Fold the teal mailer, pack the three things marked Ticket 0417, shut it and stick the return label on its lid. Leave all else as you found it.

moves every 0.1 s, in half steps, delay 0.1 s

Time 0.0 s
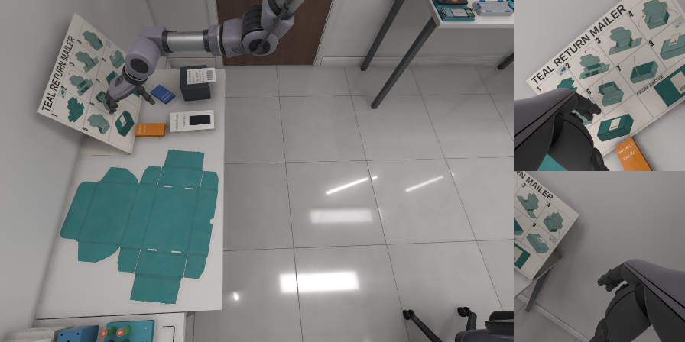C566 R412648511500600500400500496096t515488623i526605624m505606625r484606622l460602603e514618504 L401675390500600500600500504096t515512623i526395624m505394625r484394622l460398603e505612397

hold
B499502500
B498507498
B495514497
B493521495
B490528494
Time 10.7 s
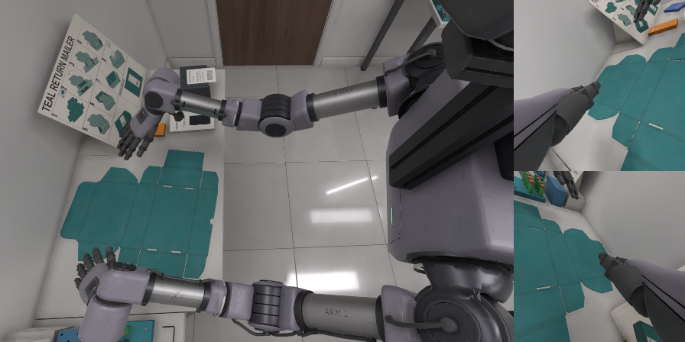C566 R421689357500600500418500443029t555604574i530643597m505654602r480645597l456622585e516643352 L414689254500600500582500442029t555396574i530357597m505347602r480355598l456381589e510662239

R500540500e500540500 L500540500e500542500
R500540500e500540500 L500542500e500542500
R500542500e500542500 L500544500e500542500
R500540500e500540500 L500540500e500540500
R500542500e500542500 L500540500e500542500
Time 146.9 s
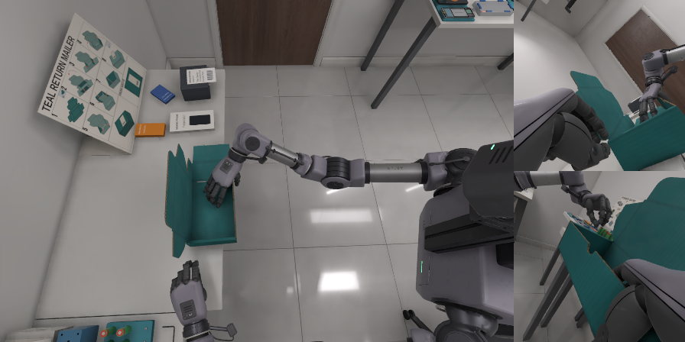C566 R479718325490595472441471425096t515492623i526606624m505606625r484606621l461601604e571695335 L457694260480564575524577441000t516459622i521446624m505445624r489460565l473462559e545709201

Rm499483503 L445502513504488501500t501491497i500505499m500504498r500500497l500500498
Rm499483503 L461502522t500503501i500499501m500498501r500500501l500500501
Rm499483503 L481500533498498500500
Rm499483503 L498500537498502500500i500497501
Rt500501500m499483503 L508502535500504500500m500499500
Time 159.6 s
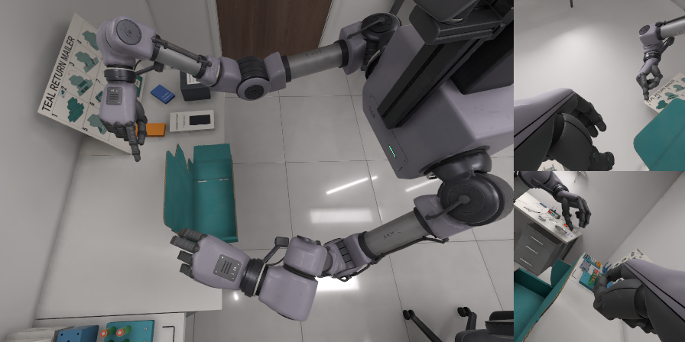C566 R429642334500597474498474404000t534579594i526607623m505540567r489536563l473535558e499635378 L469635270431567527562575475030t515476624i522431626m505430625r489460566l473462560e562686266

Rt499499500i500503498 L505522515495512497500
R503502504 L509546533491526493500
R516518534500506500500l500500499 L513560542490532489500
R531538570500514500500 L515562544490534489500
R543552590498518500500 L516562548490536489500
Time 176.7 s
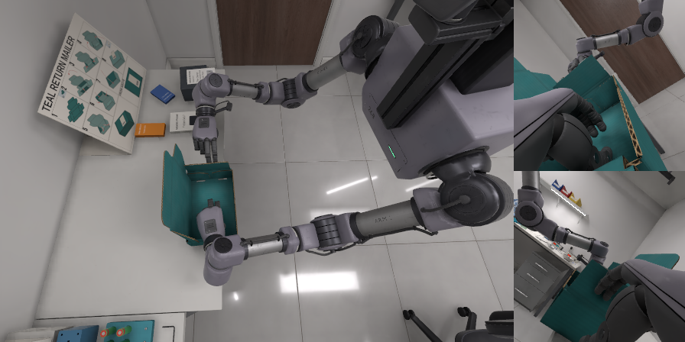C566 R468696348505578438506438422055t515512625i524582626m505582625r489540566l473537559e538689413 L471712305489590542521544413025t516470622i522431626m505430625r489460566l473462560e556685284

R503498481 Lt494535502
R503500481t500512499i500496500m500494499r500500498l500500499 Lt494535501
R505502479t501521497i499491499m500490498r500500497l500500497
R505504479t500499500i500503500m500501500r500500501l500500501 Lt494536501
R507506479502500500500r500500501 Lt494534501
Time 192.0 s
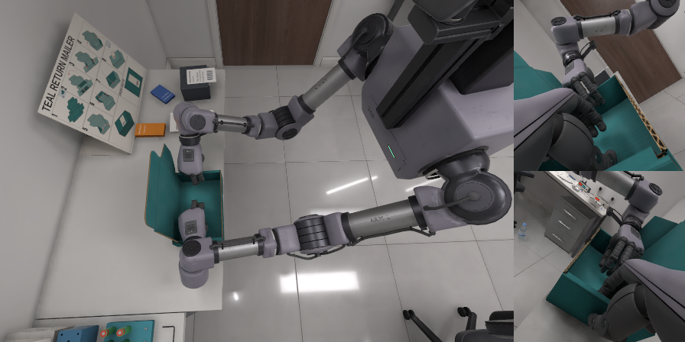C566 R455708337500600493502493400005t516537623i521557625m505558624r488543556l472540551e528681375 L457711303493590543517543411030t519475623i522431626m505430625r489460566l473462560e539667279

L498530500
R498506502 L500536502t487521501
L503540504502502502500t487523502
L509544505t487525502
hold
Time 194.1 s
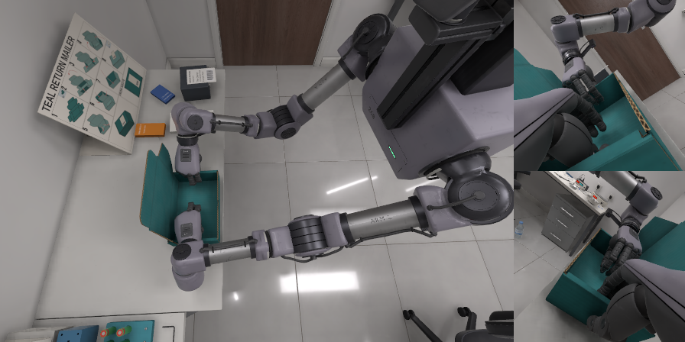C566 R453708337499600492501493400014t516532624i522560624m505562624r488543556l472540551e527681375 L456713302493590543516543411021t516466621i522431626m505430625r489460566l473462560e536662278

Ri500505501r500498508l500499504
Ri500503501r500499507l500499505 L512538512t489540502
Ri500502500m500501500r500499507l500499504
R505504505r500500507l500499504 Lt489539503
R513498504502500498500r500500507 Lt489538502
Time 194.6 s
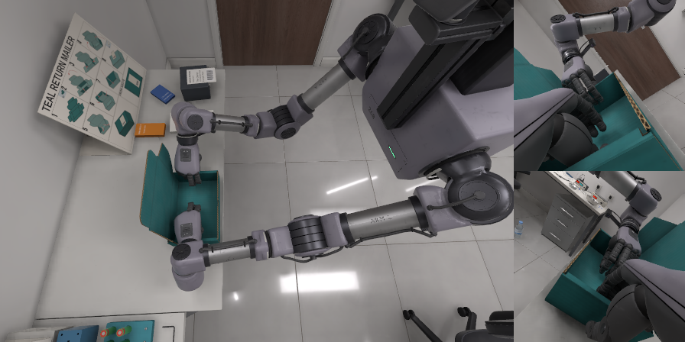C566 R453707337498600492501492400024t515527624i522566625m505566625r489539565l473538558e528681376 L455713302493590543516543411021t517467621i522431626m505430625r489460566l473462560e536662278

R520490501501498496500r500501506
R520476501495498497500r500501504 Lt488538502
R515458506488498498500r500500499
R510448511484498499500r500500496
R504444512482498499500
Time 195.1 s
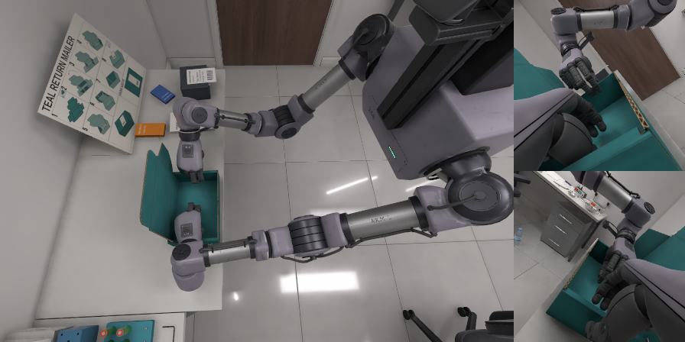C566 R457699337500599485502485401024t515527624i522566625m505566625r489540569l473538559e528682378 L456713302493590543516543411021t517466620i522431626m505430625r489460566l473462560e536662278

R501462508486500500500r500500497
R503486506
R505500503498500498500
hold
hold
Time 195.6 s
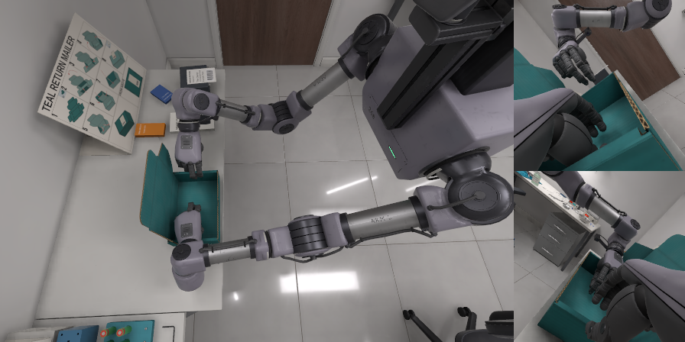C566 R457693337500598479502479402024t515527624i522566625m505566625r489540566l473538559e527682381 L456713302493590543516543411021t517466620i522431626m505430625r489460566l473462560e536662278

hold
hold
R501502506
R501502508
Lt488539502
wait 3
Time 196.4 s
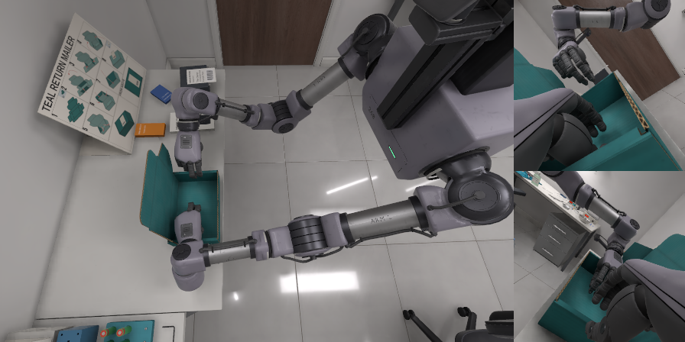C566 R457693337500598479502479402024t515527624i522566625m505566625r489540566l473538559e526682382 L456713302493590543516543411021t517467620i522431626m505430625r489460566l473462560e536662278

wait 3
Lt489538503
R498502514492502499500t500503500i500497500m500497500
R494500535478506500500t500506500i499494500m500496500
R490500552467508497500t500509500i500496500m500496500
R491500556463510498500t500503500i500495500m500495500
R489502555461510496500t500503500i500495500m500495500
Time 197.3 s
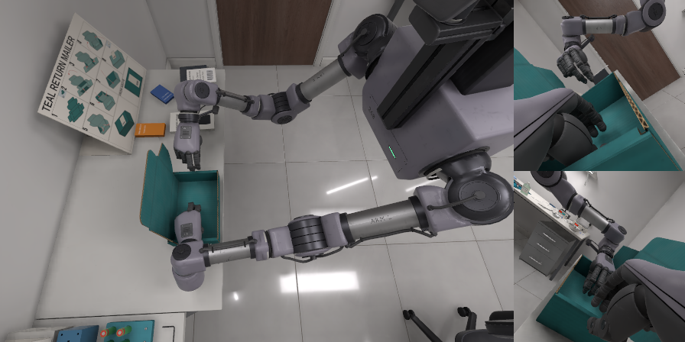C566 R454693344500592460497460409012t515534624i522561625m505561625r489540566l473538559e528684398 L456713302493590543516543411021t517467620i522431626m505430625r489460566l473462560e536662278

R486504553461510498500i500498500m500498500
R475504549461510498500t501510497i500496498m500496498r500500499l500500499
R466506542461512498500t500500501i500499500m500499500r500500501l500500501
R451508536464514500500t500499500i500501500r500500501l500500501
R440510530466514501500t501509497i500495499m500496499r500500499l500500499
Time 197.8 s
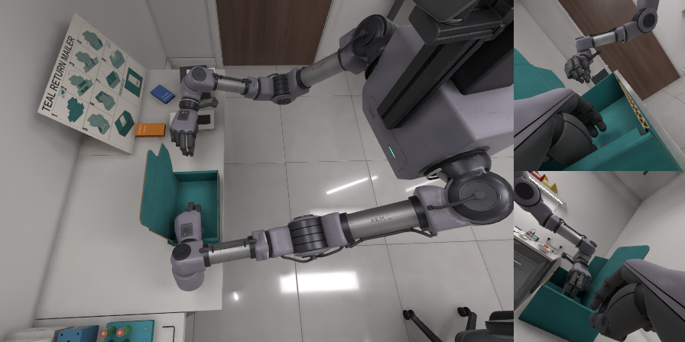C566 R446693354495572431488431429005t515537624i521557625m505557625r489540566l473538560e528682414 L456713302493590543516543411021t517466620i522431626m505430625r489460566l473462560e536662278

R434508521472514502500t500500501i500500501m500500501r500500499l500500499
R436506506482514501500t500505499i500498500m500498499r500500499
R442504491492512499500t501511496i500494498m500494497r500500497l500500498
R450502480498510500500t500497501i500501500m500501501r500500501l500500501
R469502473m500503502
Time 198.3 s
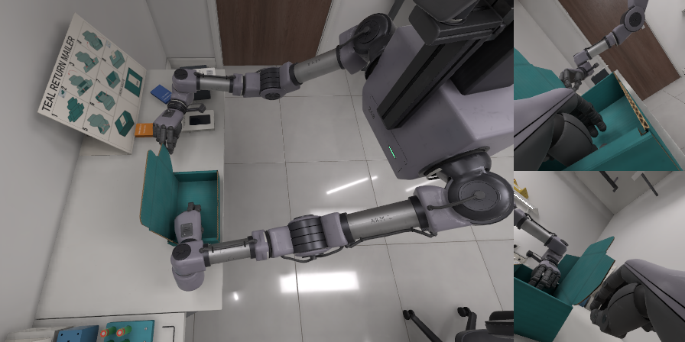C566 R429693353487561422481421442000t515544622i521555625m505553623r489540564l473538558e516672409 L455713302493590543516543411021t517467620i522431626m505430625r489460566l473462560e536662278

R491504467t500493502
R505502467502498500500
R513502469
R521502482
R534502499500504502500
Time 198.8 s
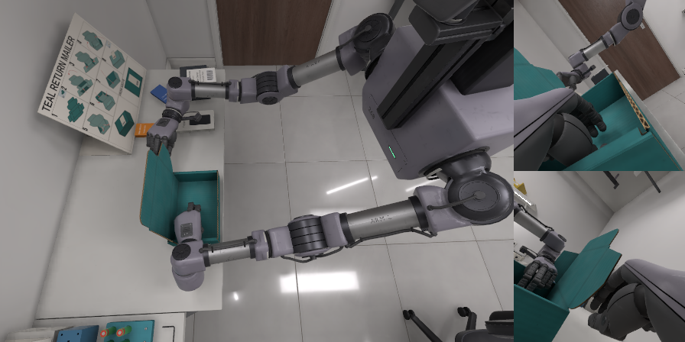C566 R429693345487561422482421441005t515537624i521557625m505556625r489540566l473538560e517673404 L455713302493590543516543411021t517466620i522431626m505430625r489460566l473462560e536662278

R544502507503512504500
R549502504503518506500
R550502494501520508500
R546502484501520508500
R541500477501518504500
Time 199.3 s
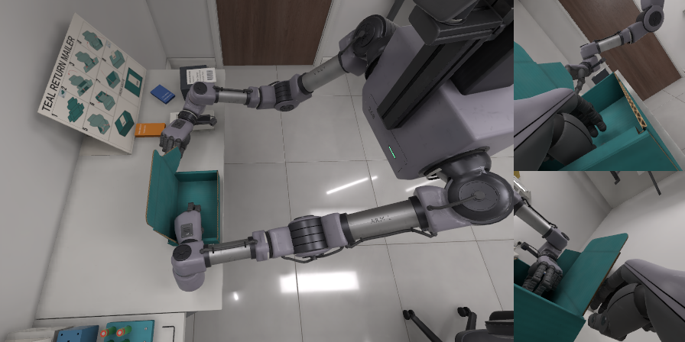C566 R439693343472562427477421443005t515537624i521557625m505556625r489540566l473538560e535689408 L455713302492590543516544412021t517466620i522431626m505430625r489460566l473462560e536663278

R532500473500516502500
R521500468500514500500i500502501
R513502469500516500500i500503501
R506500473498516500500i500504501
R502500475500516500500i500505502
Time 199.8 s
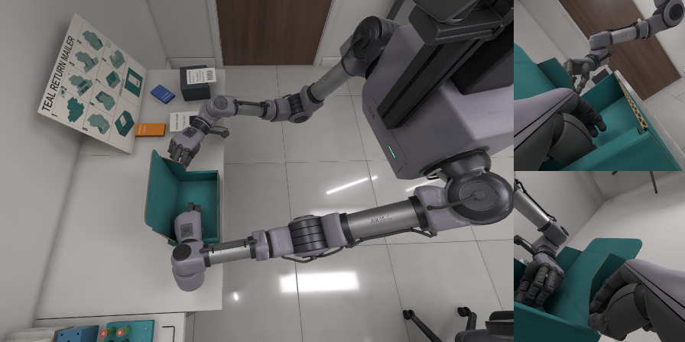C566 R443693336461561431469421447003t515537624i521555625m505556625r489540566l473538560e546695399 L456713302492590543516544411021t517466620i522431626m505430625r489460566l473462560e536662278

R499500482500512500500
Ri500504501m500503501
hold
Rm500504501
Rm500504501 Lt489538503
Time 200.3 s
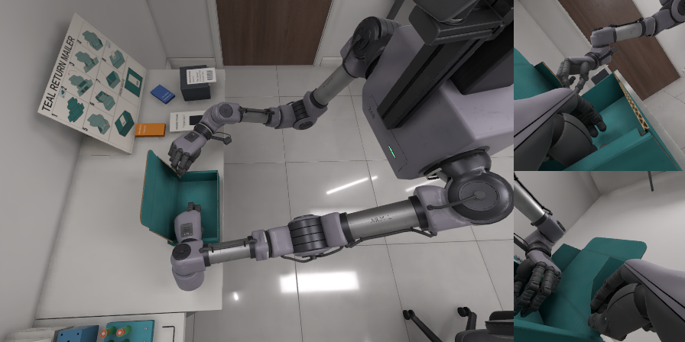C566 R443693334457561433467421449005t515537624i521558626m505555625r489540566l473538560e548696395 L456713302493590543516543411021t516467620i522431626m505430625r489460566l473462560e536662278

Ri500501500m500504501
Rm500504502
Rm500505502 Lt489539502
Ri500499500
Lt489540502
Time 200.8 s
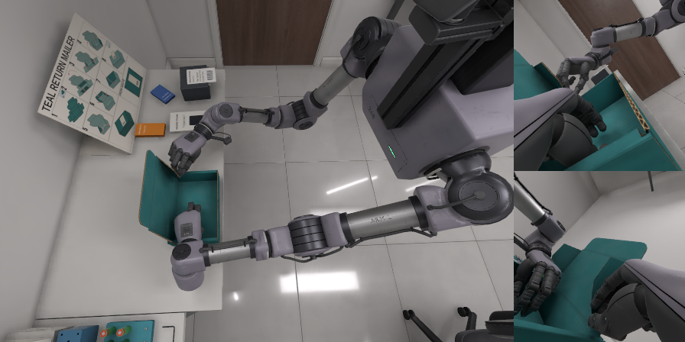C566 R443693334457561433467421449005t515537624i521558626m505556625r489540566l473538560e548696395 L456713302493590543516543411021t516467620i522431626m505430625r489460566l473462560e536662278

Ri500498500
hold
hold
Rm500505502
hold
hold
Lt490539503
hold
hold
hold
R502502500
hold
Lt489540502
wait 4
Lt489541502
hold
Rm500504501
Lt489541501
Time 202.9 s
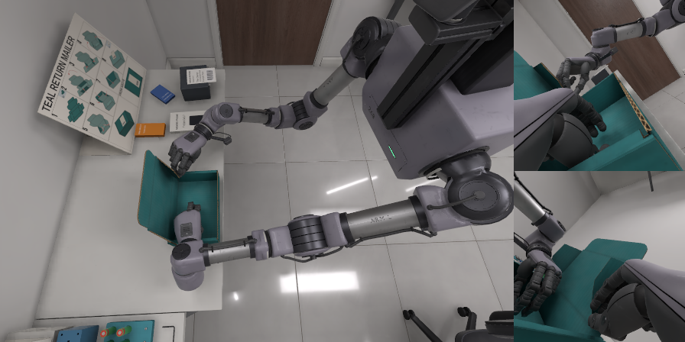C566 R443693334457561433467421449005t515537624i521557626m505557625r489540566l473538560e548696395 L455712302493590543516543411022t517467621i522431626m505430625r489460566l473462560e536662278

R502502502t500499500i500501500m500505501
R511502517502492500500t500495500i500505500m500509501 Lt489542501
R521500531502484500500t500492500i501508500m500513501
R536494537502486500500t500490500i501510500m500516500 Lt489541502
R554488532504494497500t500489500i501511500m500517499
R565480524505500495500t500489500i501512500m500512499 Lt488540502
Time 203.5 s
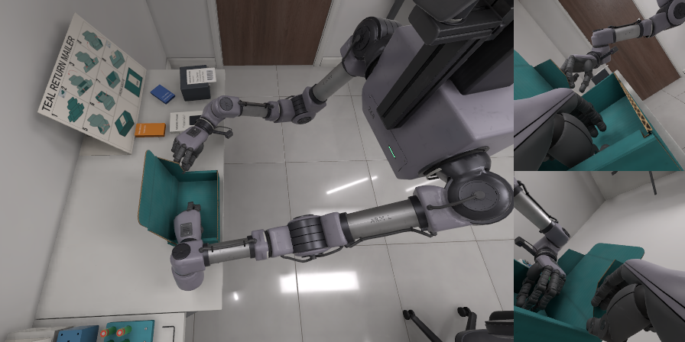C566 R448692339462562431471422445026t515528624i522566625m505572626r489540566l473538560e551697404 L455712302493590543516543411022t518468621i522431626m505430625r489460566l473462560e536662278

R566472520505500495500t500489500i501511500m500511499
R562462518509500494500t500488500i501511500m500510499 Lt488540501
R559456517515498494500t500488500i501510500m500506500 Lt488540501
R549464516520498489500t500488500i501511500m500505501
R535478519528496483500t500489500i501511500m500506501 L514538512t488540501
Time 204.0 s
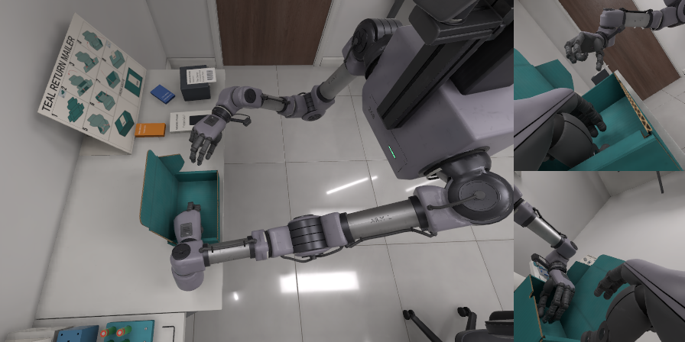C566 R464682344466570437467429438061t515510625i524584626m505588624r489540566l473538560e559699407 L455712302493590543516543411021t517466621i522431626m505430625r489460566l473462560e536662278

R526488522534496482500t500491500i501509500m500506501 L518528511502498500500
R522494523536496482500m500504500 L524512510
R522498523534498482500 L528500508502498500500
R519498517532498483500 L526486500t494535500
R513498508520498489500 L523466494t500528499
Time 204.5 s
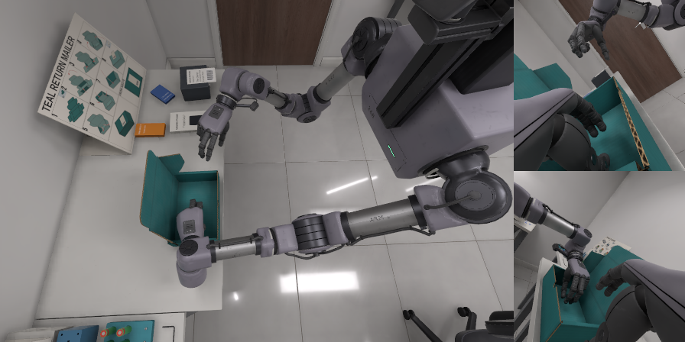C566 R471681351479589460459455420080t515499624i525594626m505594625r489540566l473538560e551697401 L458710304492590543517544412036t506482624i522431626m505430625r489460566l473462560e541671280

R506500501509498494500 L521444495t503517499
L518426501502498500500t507489502
L516422501t507476502
L530426487511498502500t506476501
L547430466521496505500t503485499
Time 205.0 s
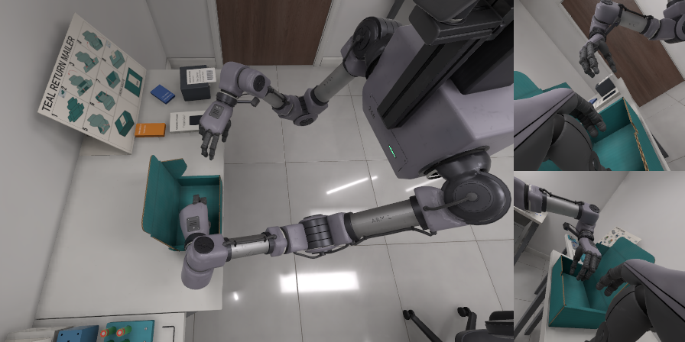C566 R472680351483593466458462417080t515499624i525594626m505594625r489540566l473538560e549697399 L464693303491590543518544412041t513487625i522431626m505430625r489460566l473462560e546676280

L565442449529494505500t501493499
L571450438533492507500
L570456430533488507500
L569458422532486507500
L563462413526482508500
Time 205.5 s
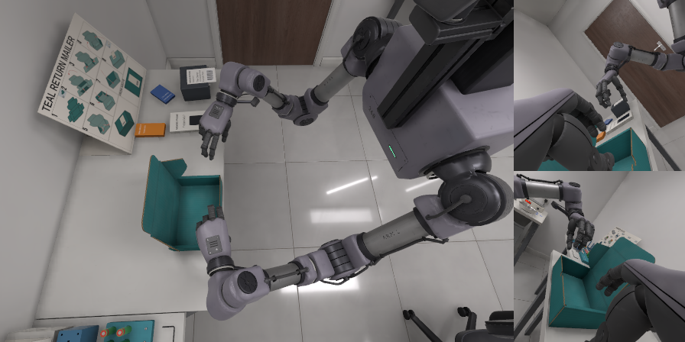C566 R472680351483593466458462417080t515499624i525594626m505594625r489540566l473538560e549697399 L480678289481575563521566428031t515476624i522431626m505430625r489460566l473462560e567686257

L556464406521478507500
L550466405519476507500
L548468405517476507500
L547470403515476506500
L546470406513476506500
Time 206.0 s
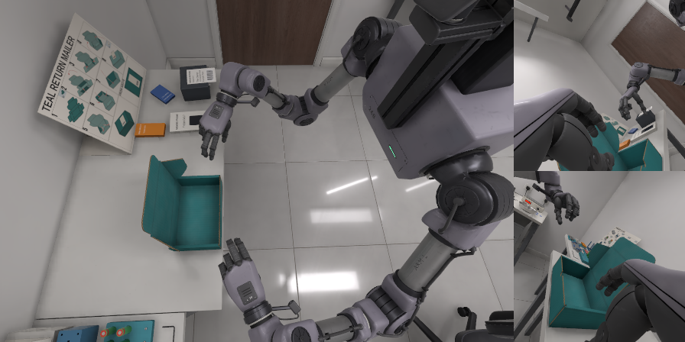C566 R472681351483593466458462417080t515499624i525594626m505594625r489540566l473538560e549697399 L493667265463562569529578445031t515476624i522431626m505430625r489460566l473462560e595676227

L528480437509482505500
L510492474
hold
L498500500502500500500
hold
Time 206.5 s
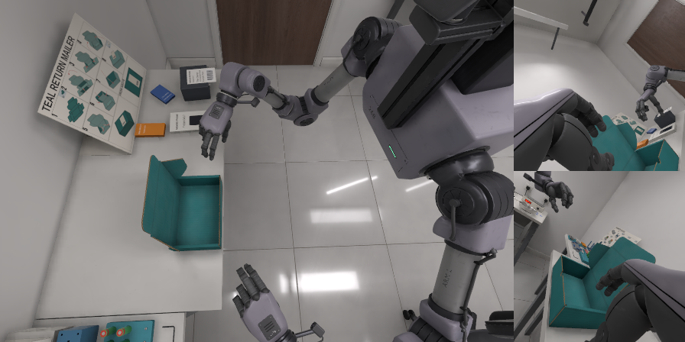C566 R472681351483593466458462417080t515499624i525594626m505594625r489540566l473538560e549697399 L498664255454558568532582452031t515476624i522431626m505430625r489460566l473462560e604669219

hold
L500502500
R498500500
R497498496 L502504498
hold
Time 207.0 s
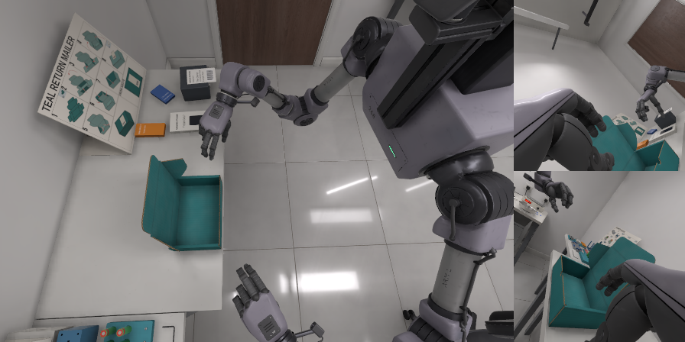C566 R472681351483593466458462417080t515499624i525594626m505594625r489540566l473538560e549696398 L498664254455558568532582452031t515476624i522431626m505430625r489460566l473462560e604669219

hold
hold
hold
hold
Rt500497500i500504500m500502500r500499506l500499501
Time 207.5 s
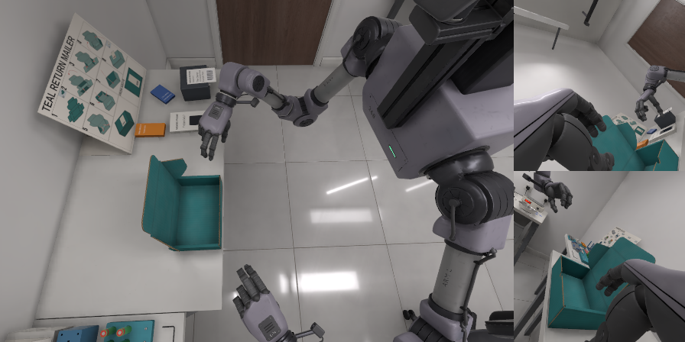C566 R472680351483593466458462417080t515499624i525594626m505594625r489540566l473538560e549696398 L498664254455558568532582452031t515476624i522431626m505430625r489460566l473462560e604668219

Rt500493499i501508499m500506500r500503528l501497516
Rt500491499m500510500r498532551l498513540
Rt500492499i501507499m500509500r496559547l491547545
Rm500506500r495556524l488561526
Rr497531505
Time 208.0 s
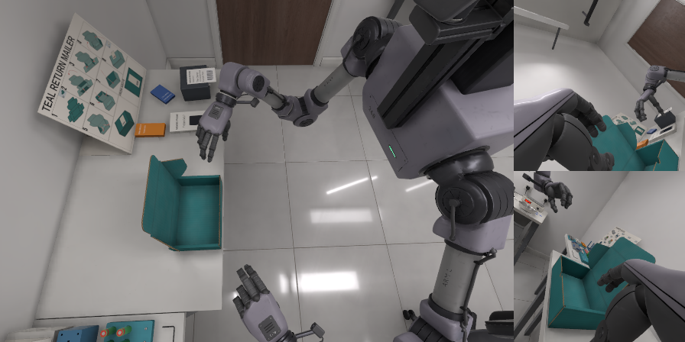C566 R472680351483593466458462417096t515489623i526606624m505605625r485591624l465578610e549696398 L498664254455558568532582452031t515476624i522431626m505430625r489460566l473462560e604668219

Rr499515498l495523494
Rl498510496
Lt500501500i500498500
Lt500509502i501488502m500493501r500501506l500501501
Rr500501500 Lt500522502i502475502m500481502r500497528l501503516
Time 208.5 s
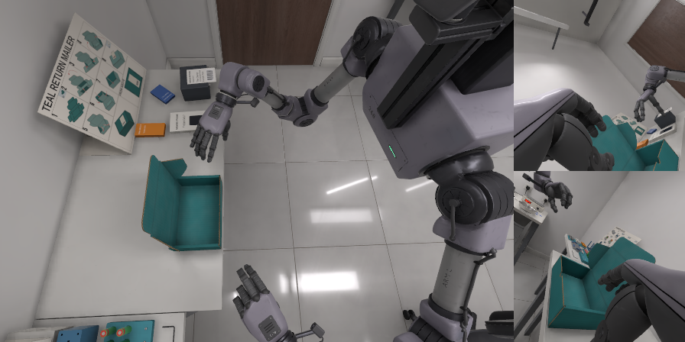C566 R472680351483593466458462417096t515488623i526606624m505606625r484606622l461601604e549696398 L498664254455558568532582452036t515479625i523427626m505429626r489461568l473463560e604668219

Lt500530499i503473500m500475502r498468551l498487540
Lt501526497i502478496m500472499r496441546l491453545
Lm500481498r495444524l486434523
Lr497469505l490451502
Lm500497499r499484498l496480495
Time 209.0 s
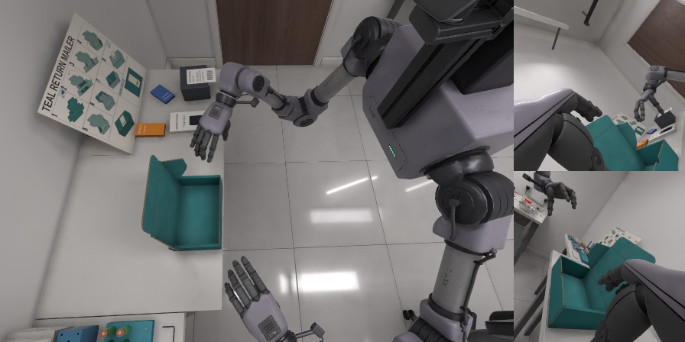C566 R472680351483593466458462417096t515488623i526606624m505606625r484606622l461600604e549696398 L498664254455558568532582452096t515512623i525399626m505394626r485402623l462404606e604668219

hold
Ll500498499 B498498504
B492493514
B484485527
B475477541
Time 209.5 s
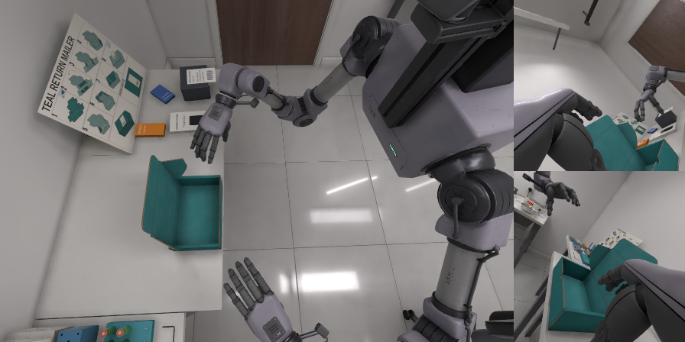C566 R473680348484593466462462416096t515488623i526606624m505606625r484606622l461600604e549696399 L504664253452558566534582453096t515512623i525399626m505394625r484394621l460399604e611668223

Ll500499500 B468470553
B464465563
B461461570
B458458574
B457457576
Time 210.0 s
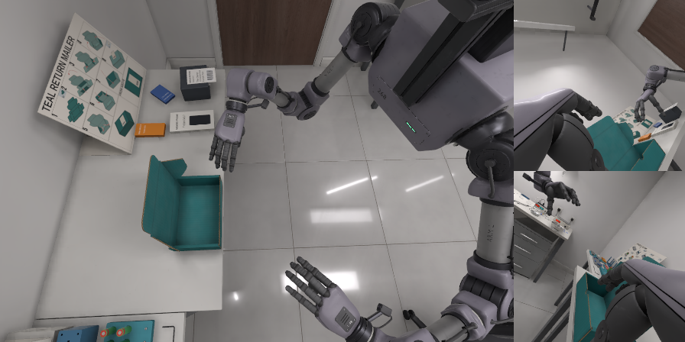C566 R489680342493593463483462409096t515488623i526606624m505606625r484606622l461600604e551696408 L541664256438558553544582463096t515512623i525399626m505394625r484394621l460399604e653668252

B458458574
B460460571
B464464564
B467468557
B473474546
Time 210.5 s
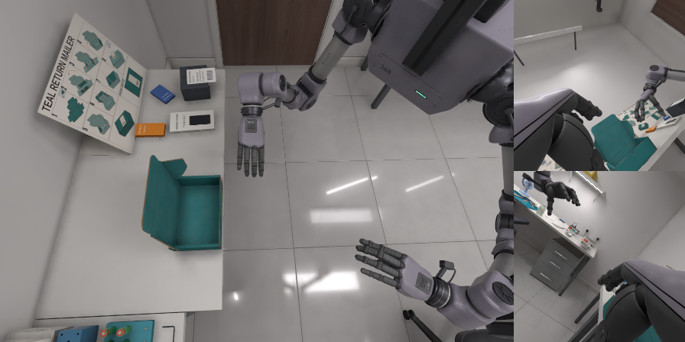C566 R507680339502593463506463407096t515488623i526606624m505606625r484606622l461600604e550696419 L579664269426558536552582475096t515512623i525399626m505394625r484394621l460399604e688668292

B481482533
B489490520
hold
hold
hold
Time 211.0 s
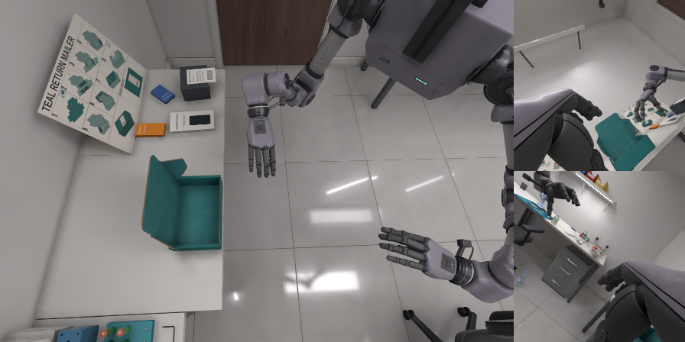C566 R512680339505593463512462408096t515488623i526606624m505606625r484606622l461600604e549696421 L588664274424558531553582479096t515512623i525399626m505394625r484394621l460399604e695668304

hold
hold
hold
hold
R466506528506500499500
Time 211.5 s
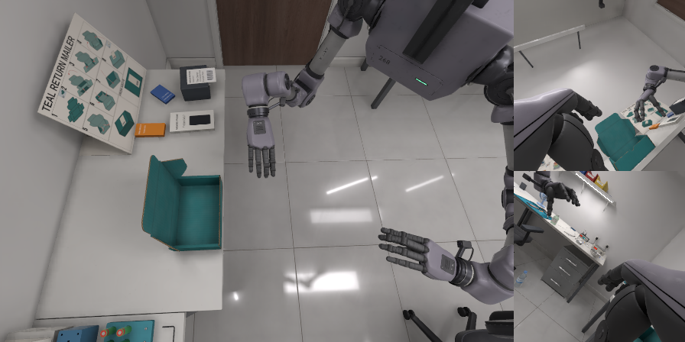C566 R512680339505593463512462408096t515488623i526606624m505606625r484606622l461600604e549696421 L587664274424558531553582479096t515512623i525399626m505394625r484394621l460399604e695668304

R432512557512500496500
R415512574514500496500
R415512574514500496500
R420514570511500494500
R420514570513500494500
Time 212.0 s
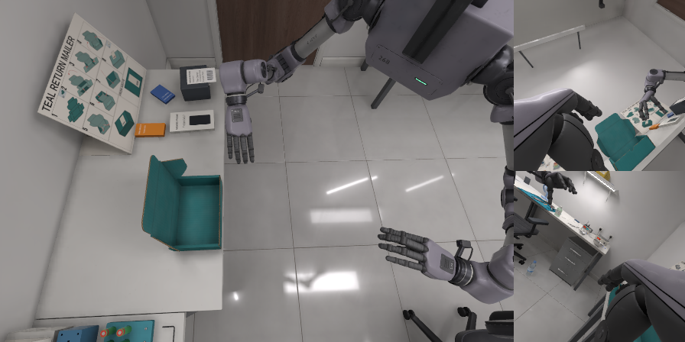C566 R492684356508596473511473404096t515488623i526606624m505606625r484606622l461600604e525684449 L588664274424558531553582479096t515512623i525399626m505394625r484394621l460399604e695668304

R416514570514500496500
R418512568512500498500
R420512570514502496500
R422512569514500496500
R418514570514500496500
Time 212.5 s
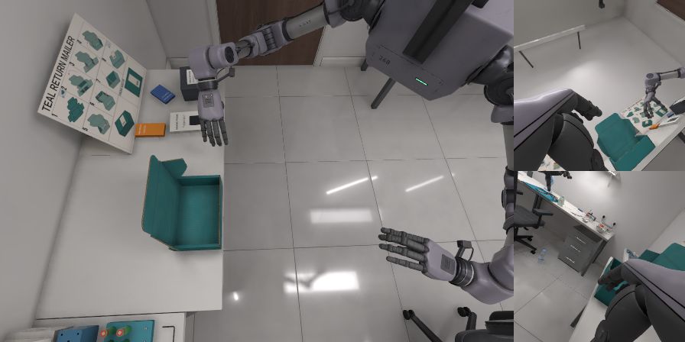C566 R470687376512598485510484402096t515488623i526606624m505606625r484606622l461600604e513669462 L588664274424558531553582479096t515512623i525399626m505394625r484394621l460399604e695668304

R418514568514500496500
R420514570514500498500
R418514570516500497500
R420518568516500497500
R427524560514500496500
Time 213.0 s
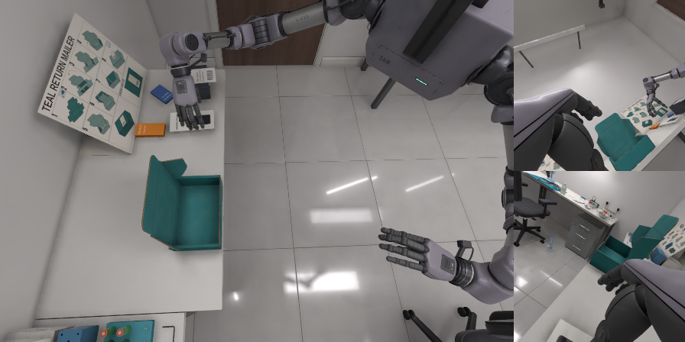C566 R449691395516599497509496401096t515488623i526606624m505606625r484606622l461600604e506661456 L587664274424558531553582479096t515512623i525399626m505394625r484394621l460399604e695668304

R452544542510500498500
R477560520
R493546507
hold
hold
